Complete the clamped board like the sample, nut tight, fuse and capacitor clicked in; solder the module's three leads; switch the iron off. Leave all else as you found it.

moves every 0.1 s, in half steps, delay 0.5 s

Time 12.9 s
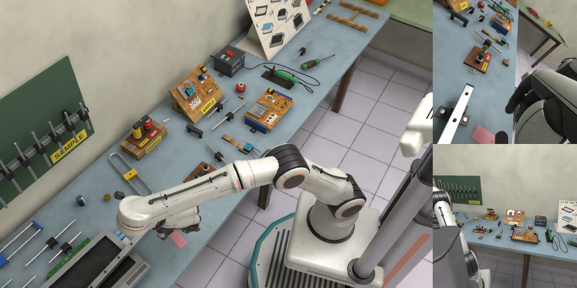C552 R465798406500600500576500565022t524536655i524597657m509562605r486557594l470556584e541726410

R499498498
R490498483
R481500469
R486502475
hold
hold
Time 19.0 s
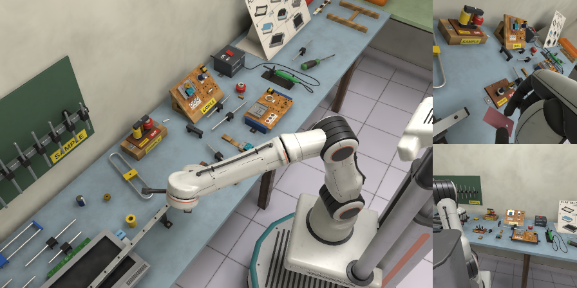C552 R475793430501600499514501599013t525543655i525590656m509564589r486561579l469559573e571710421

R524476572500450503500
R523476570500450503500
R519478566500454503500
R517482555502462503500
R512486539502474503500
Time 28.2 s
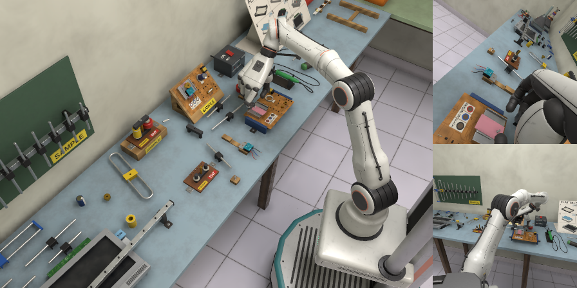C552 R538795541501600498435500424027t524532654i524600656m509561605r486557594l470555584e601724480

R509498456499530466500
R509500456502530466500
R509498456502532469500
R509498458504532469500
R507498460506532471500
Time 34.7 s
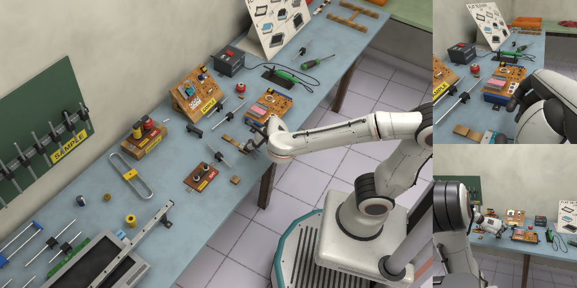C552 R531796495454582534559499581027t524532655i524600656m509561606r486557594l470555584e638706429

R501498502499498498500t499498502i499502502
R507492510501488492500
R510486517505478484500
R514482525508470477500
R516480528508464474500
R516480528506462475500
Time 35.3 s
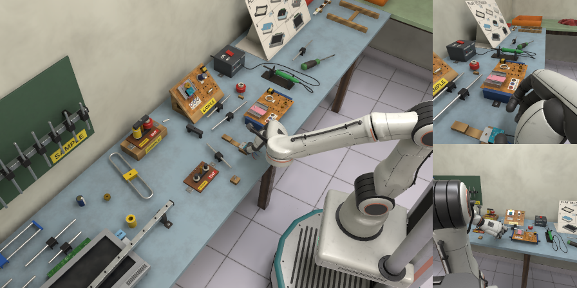C552 R531800495454582534559499581027t524532655i523600656m509561606r486557594l470555584e636706430

R516482528506462475500
R516484528506460475500
R517486530505460476500
R517490530503460478500
R516494528503460480500
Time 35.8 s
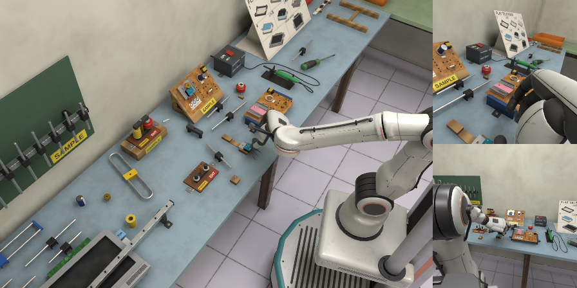C552 R534796500462589527535486593030t523530656i523602658m509561606r486557594l470555584e643707427

R515496526501460482500
R515498526500462483500
R514498525499464486500
R512498523500468487500
R511500522499472488500
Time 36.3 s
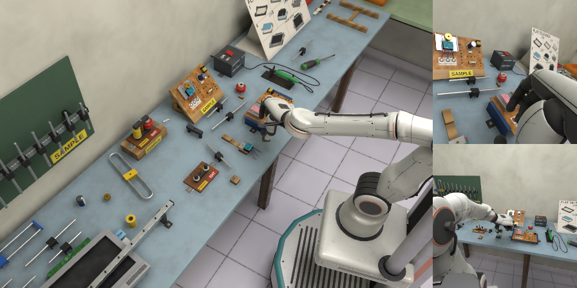C552 R539793508475595518493480598030t523530656i523602658m509561606r486557594l470555584e650709420

R510502520497472490500
R510502520497472490500
R512504519497472490500
R512504519497472490500
R511506522494470489500
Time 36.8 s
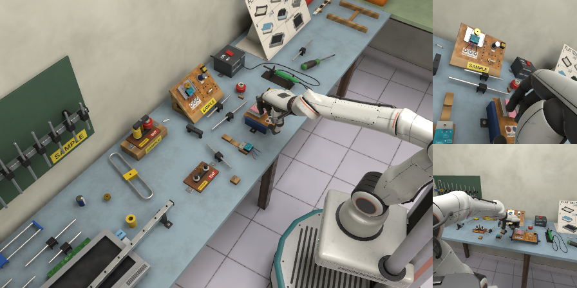C552 R544793514486598511458484589030t523530656i523602658m509561606r486557594l470555584e647709414

R510510520494468489500
R509520518496472491500
R508528514496478495500
R506522508498488497500
hold
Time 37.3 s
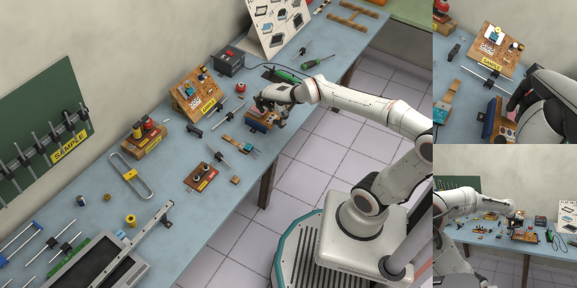C552 R547794519494600505435493575030t523530656i523602658m509561606r486557594l470555584e639708415

hold
hold
hold
hold
R500514500
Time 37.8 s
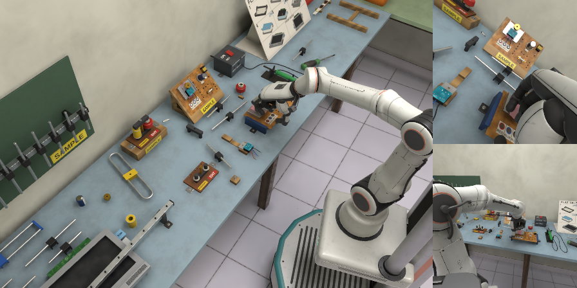C552 R549799522500600500421500561030t523530656i523602658m509561606r486557594l470555584e631706423

R500526500
R502532499
R502528499
R503520500
R504510505
R505504506
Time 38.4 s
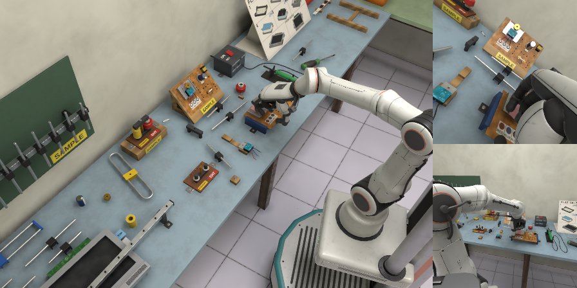C552 R549800522500600501421500561030t523530656i523602658m509561606r486557594l470555584e631706423

R505504506
hold
R503498500i500502501
R502486499
R500474500
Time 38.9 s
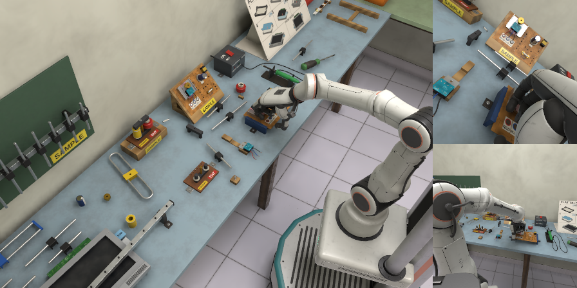C552 R549806523500600501421499561030t523530656i523601658m509561606r486557594l470555584e630706425

R500466500
R500466500i500499500
R500478500
hold
hold
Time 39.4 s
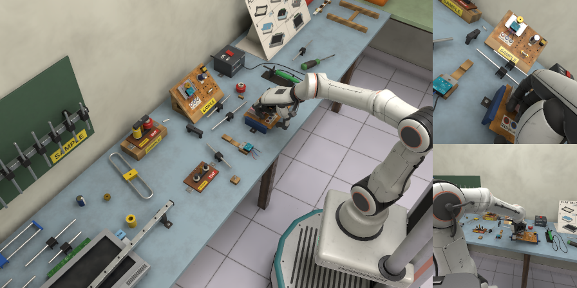C552 R550806524500600501421499561030t523530656i523603658m509561606r486557594l470555584e630706424

hold
R498482494502508503500t500502498i500498498
R493468488505518506500t500503499i500498499m500500499r500500499
R490472480504526509500t500502498i500499498m500501500r500499500
R489486478504530509500t500501500i500499500m500500499r500500499
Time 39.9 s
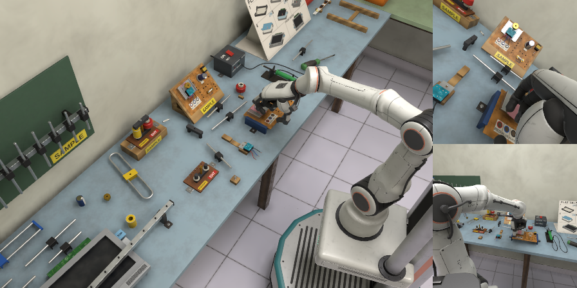C552 R550799524500600500421500561030t523530657i523602658m509561606r486557594l470555584e631706423

R489492478504530509500i500500499m500500501r500500501
R489494478506528511500
R489496478506528511500t501500500
R487496480503528510500
R487496480501528512500
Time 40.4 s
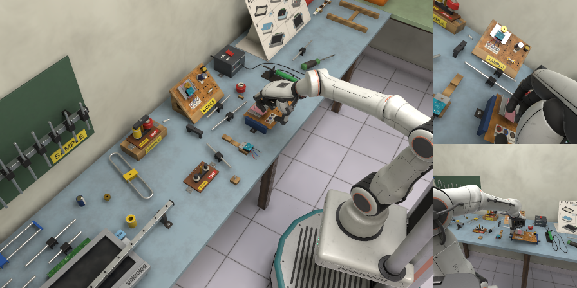C552 R548795521495600503431494573027t523533655i523600657m509562605r486557594l470555584e635707418

R490498480501528512500
R489498478502530513500
R486498475502534516500
R485500474500538517500
R482500473499540518500
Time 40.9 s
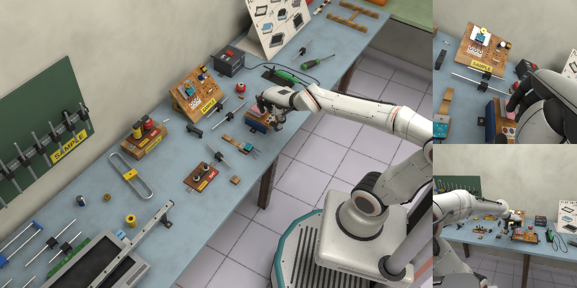C552 R544793515487599510454485588026t524533655i523600656m509562606r486557594l470555584e644709413

R482504473500542520500
R483508470498542521500
R483514470495540524500
R483516470494540525500
R483518470492540523500
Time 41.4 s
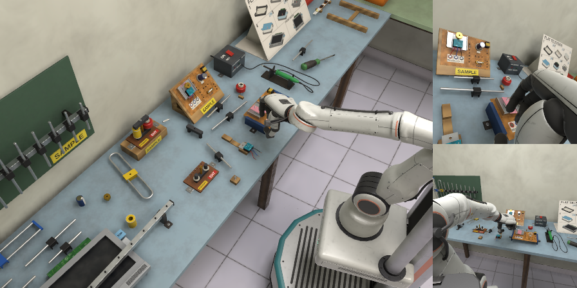C552 R540792509476595518487479597026t524533655i523600656m509562606r486557594l470555584e650710416

R483520470492538523500
R483524470491538524500
R485522474490534523500
R489520478490528520500
R493512488494516512500
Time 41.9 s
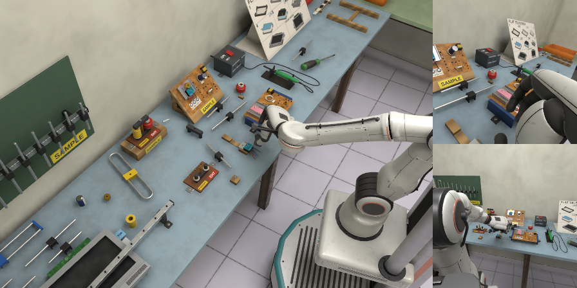C552 R535794501463589527529483594026t524533655i523600656m509562606r486557594l470555584e647708425

hold
R502500499497500500500
hold
R501498502t500498500i500501501
R506494511502490493500t499498501i499502502
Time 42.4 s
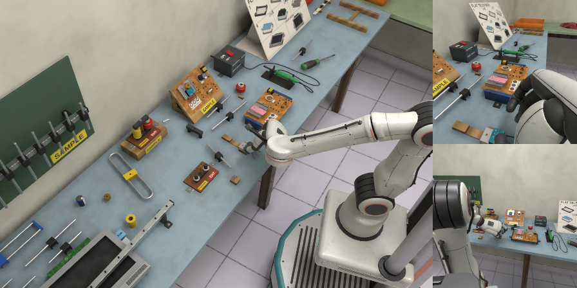C552 R530799495454582535559498581026t524533655i523600656m509562606r486557594l470555584e636706430

R510488517505478484500
R515482524506468478500i500501501
R516480528508464474500
R517480530508462474500
R517482530506462475500
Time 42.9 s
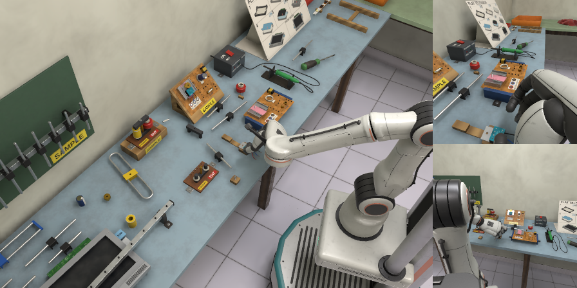C552 R530799495455582534558499581028t524532655i523601657m509562606r486557594l470555584e635706430

R518484531505462476500
R517486530505460476500
R517490530503458478500
R519494528502458479500
R519496528503460480500
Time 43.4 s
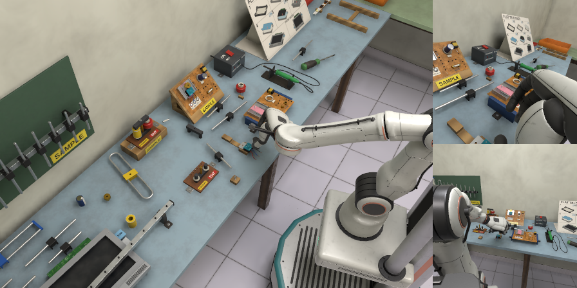C552 R535795501464590526528484595029t523531656i523602658m509562606r486557594l470555584e644707426

R516496528501462482500
R514500525498464484500
R512500523498468487500
R511500522499472488500
R511500522500472490500
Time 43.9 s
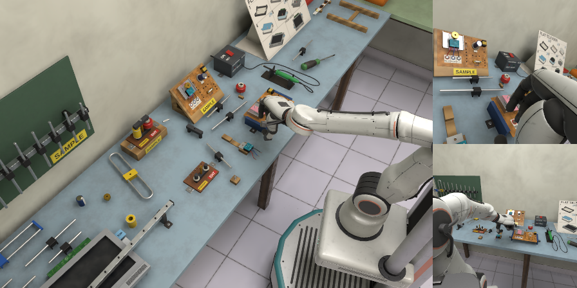C552 R540793509477596516486480597029t523531656i523602658m509562606r486557594l470555584e650709418

R513502520497472490500
R513504520497472490500
R510504520497470490500
R513506520494470489500
R513508520494470489500
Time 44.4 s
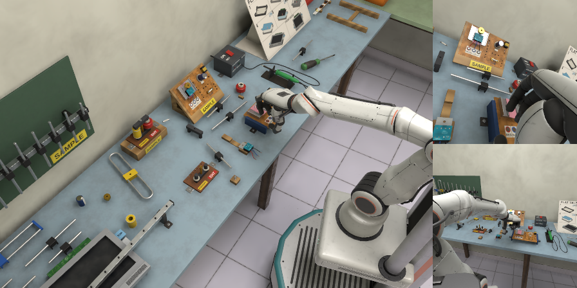C552 R544793515487599509454486588029t523531656i523602658m509562606r486557594l470555584e645709414

R510520520494472492500
R508530517495476494500
R506524508498486497500
hold
R502498499
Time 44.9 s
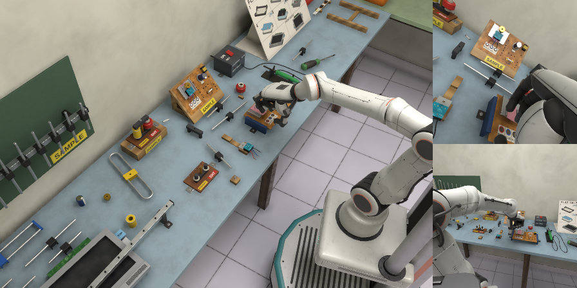C552 R548795520496600503431495572029t523531656i523602658m509562606r486557594l470555584e637707416

hold
R500500500
R500512500
R500526500
R500532500
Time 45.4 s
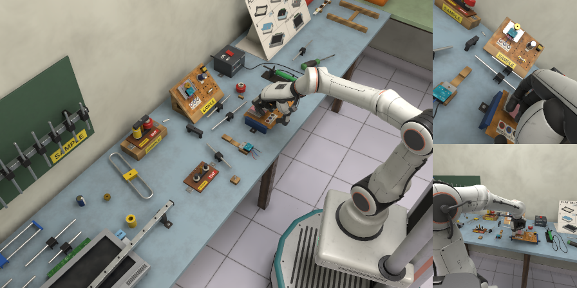C552 R549800522500600500421500561029t523531656i523602658m509562606r486557594l470555584e631706423

R500530500
R504520502
R505510504
R506506505
R504504505
R504502505
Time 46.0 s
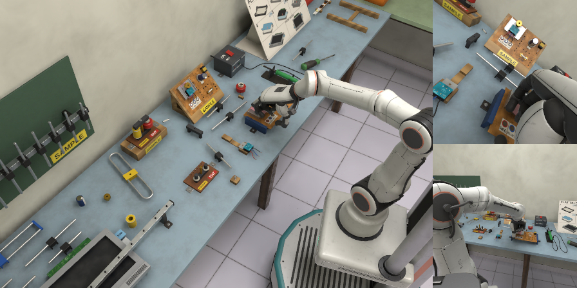C552 R549804523500600500421500561029t523531656i523602658m509562606r486557594l470555584e630706424

R501498502i499502501
R500486500
R500474500
R500466500i500499500
R500464500
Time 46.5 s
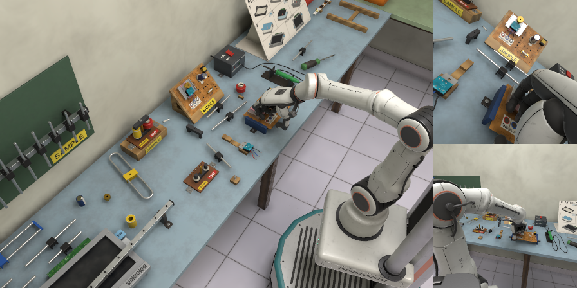C552 R550807524499600500421499561029t523531656i523601658m509562606r486557594l470555584e630705425

R502476499
hold
R500500500
hold
hold
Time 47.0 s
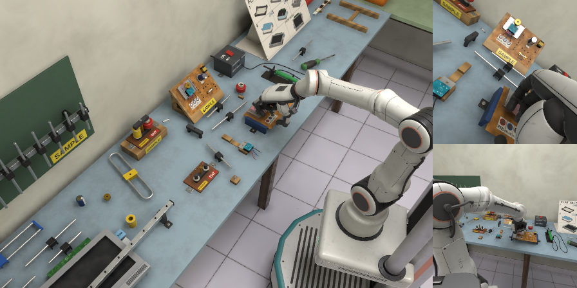C552 R550802524500600501421499561030t523531656i523603659m509562606r486557594l470555584e630706424

hold
R495482494502508503500t500501500r500500499
R492468486504518505500t500503499i500497499m500500498r500500498l501500499
R493472480506526508500t500501500i500499500m500500499r500500499l501500500
R490486477506530511500t500503499i500497499m500500498r500500499l500500499
R488492477506530511500t501505499i501496499m500500495r500500496l500500497
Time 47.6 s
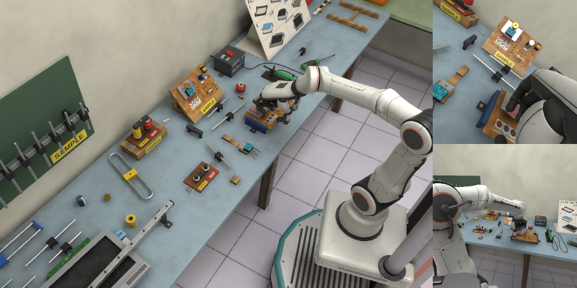C552 R550800524500600500421500561029t523531656i523602659m509562606r486557594l470555584e631706423

R487492480504528509500t501506499i501495498l501501496
R489494478503528510500t501500500i500500499m500500499r500500499l501500500
R490496480503528510500t500496500i500504500m500500505r500500503l500500503
R490498480503528510500l500500503
R487498480501528512500i500502500r499500503l500500503
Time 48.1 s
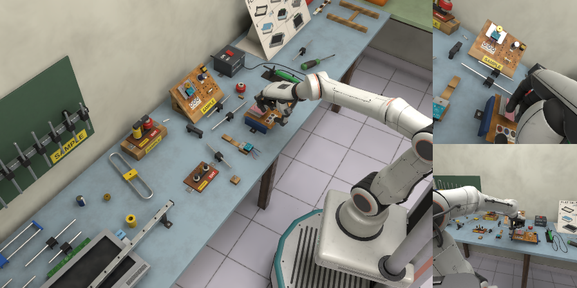C552 R548794520493600505436492576025t523534655i523599658m509562604r486557593l470555583e637707416

R487498480502530513500
R488498477501534514500
R485500474500536517500
R482500473502538519500
R483504470500542520500
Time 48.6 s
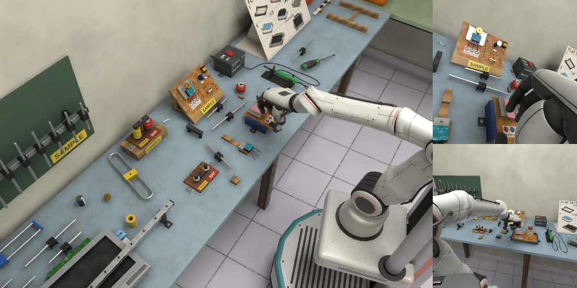C552 R544793515485598511459484590026t524533655i524600657m509562605r486557593l470556583e645709413

R483508470497542522500
R483512470495540524500
R483516470495540524500
R482518469492540523500
R482520469491540524500
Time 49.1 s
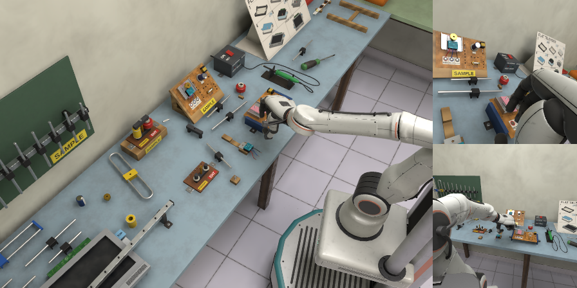C552 R540792508474594520495478597027t523533655i524600657m509562605r486557594l470556585e651710417

R483522470491538524500
R485522474490534523500
R488520477490528520500
R492514486492518513500
hold
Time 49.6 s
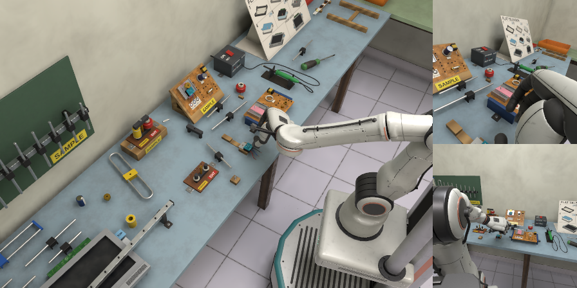C552 R534795500461588529536485592027t523533655i524600657m509562605r486557594l470556585e645707426

R503500500
hold
hold
R504494509502490493500t499498502i499502502
R510486517505480484500
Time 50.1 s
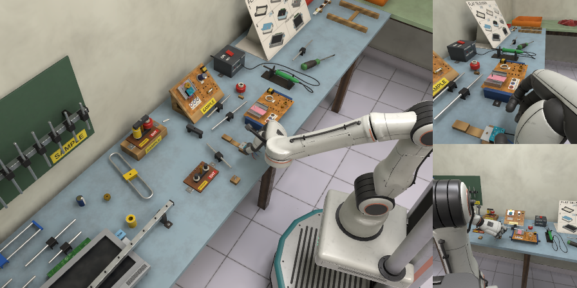C552 R530800494454582535559499580027t523533655i524600657m509562605r486557594l470556585e635706430

R515482524506470478500
R516480528508464477500
R517480530508462474500
R517480530508462474500
R517482530505462476500
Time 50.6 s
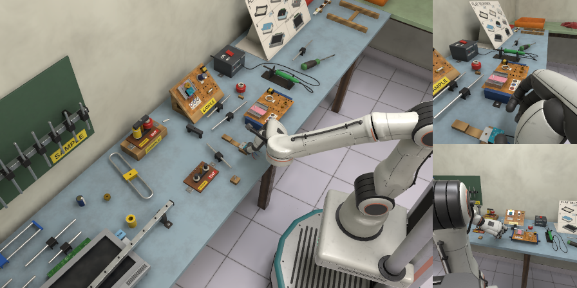C552 R531799496456583533555496584028t523532656i523601658m509562605r486557594l470556585e636706429

R517486530505460476500
R517490530503458478500
R517492530502460479500
R517494530503460480500
R516498528501462482500
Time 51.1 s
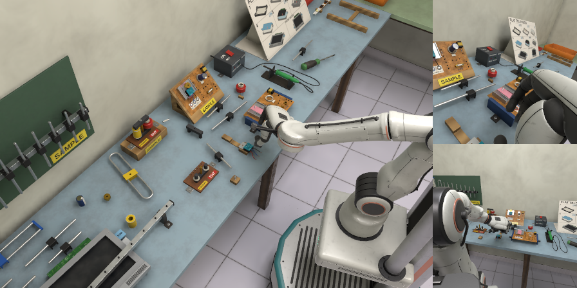C552 R536794503467591524521482596030t523531657i523602659m509562605r486557594l470556585e646708425

R515500526499464486500
R512500523498468487500
R511500522499470488500
R511502522499470488500
R513502520497472490500
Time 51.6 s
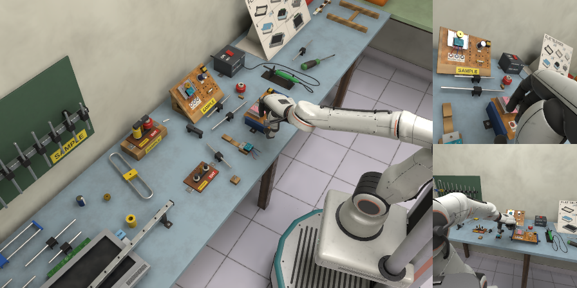C552 R541793510480597515479480596030t523531657i523602659m509562605r486557594l470556585e650710417

R513502520497472490500
R511504522497472490500
R511506522496470491500
R511508522494470489500
R512518519496472491500
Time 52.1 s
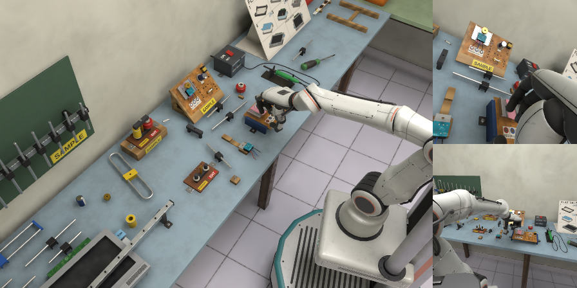C552 R545793516489599508449487585030t523531657i523602659m509562605r486557594l470556585e644709413

R509530516495476494500
R507524510498484497500
R502508503499494498500
hold
hold
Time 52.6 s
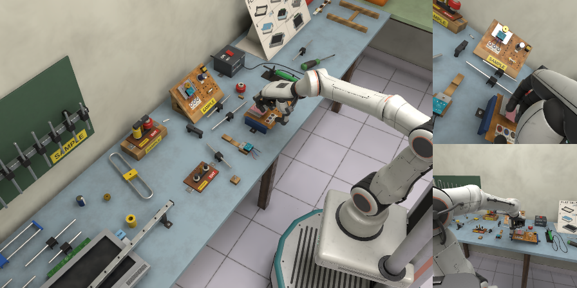C552 R549795521498600502427497568030t523531657i523602659m509562605r486557594l470556585e635707418

R500514500
R500528500
R500532500
R502528499
R503520500
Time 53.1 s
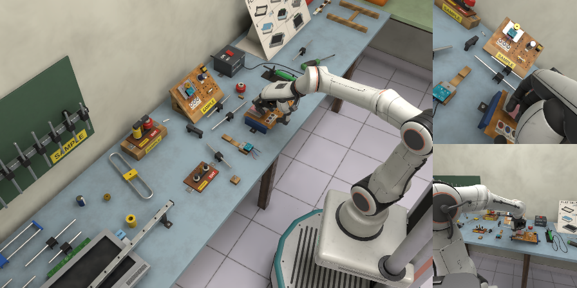C552 R550799523500600500421500561030t523531657i523602659m509562605r486557594l470556585e631706423

R504510505
R505504506i500501500
R506502505
hold
R501496502
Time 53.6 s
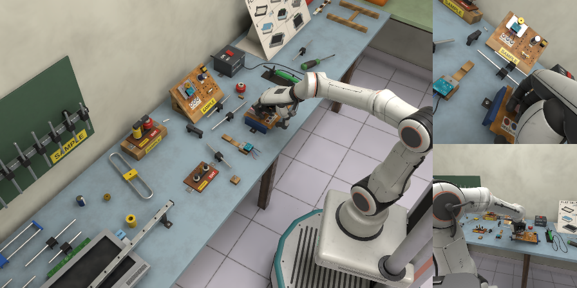C552 R550806523500600500421500561030t523531657i523602659m509562605r486557594l470556585e630706425

R500484500
R500472500
R500464500
R499466498
R499480498
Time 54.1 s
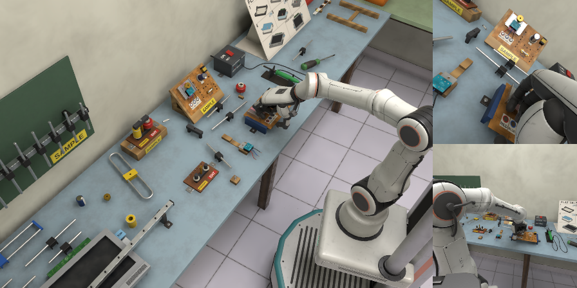C552 R551807524500600500421500561030t523531657i523602658m509562605r486557594l470556585e629705425

R500494500
hold
hold
R498482494502510503500t501502498i501498498
R493468488505518506500t500502499i500498499m500500499r500500499l500500499
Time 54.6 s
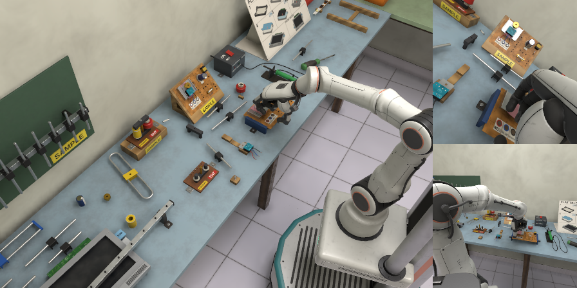C552 R551800524500600500421500561030t523531657i523602658m509562605r486557594l470556585e631706423

R490470480506526508500t500501498i500498498m500500501
R488484477504530509500t500501500i500499500m500500499
R488492477506530511500t500504499i500496499m500500496r500501497l501500497
R489494478506528511500t501500500i500501500m500501500r500500501l501500500
R489494478503528510500i500501500m500500502r500500501
R489496478503528510500l500500502
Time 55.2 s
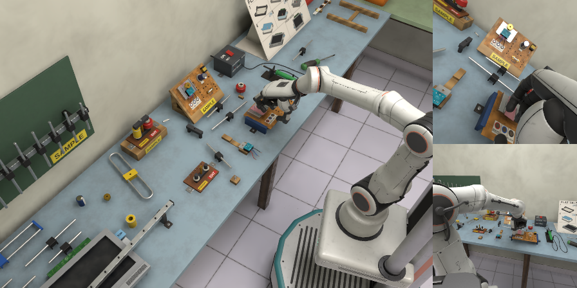C552 R550796523498600502425497566027t523532656i523601657m509562605r486557594l470556585e633706420

R490498480503528510500
R488498481501528512500
R487496480502530513500
R486498475501532514500
R485500474502536516500
